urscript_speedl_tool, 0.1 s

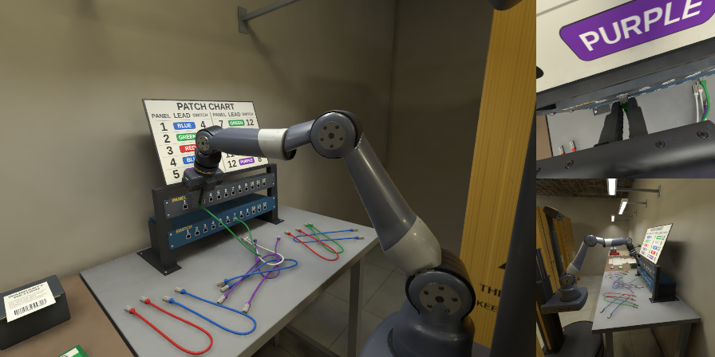R -230 254 805, -34 89 31, 69 0 73, 10. Base. Camera 1298, -1 22 97, 100 3 0

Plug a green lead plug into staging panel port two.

speedl(in_tool([0.021, -0.003, 0.006, 0.00, 0.00, 0.00]), a=5)
rq_move(254)
set_base([0.000, 0.000, 0.00])
